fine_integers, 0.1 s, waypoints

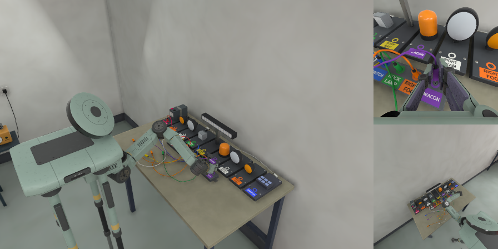R 776 -223 73, 77 28 -58, 34 -94 0, 12. Base. Camera -169 -1246 1301, 49 68 -55, 81 -59 -1
77645,-22342,7274,-26118,-4576,-13535,1230,0,0,0

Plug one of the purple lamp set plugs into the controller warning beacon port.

77754,-22194,6500,-26131,-4603,-13507,33,13,-45,0
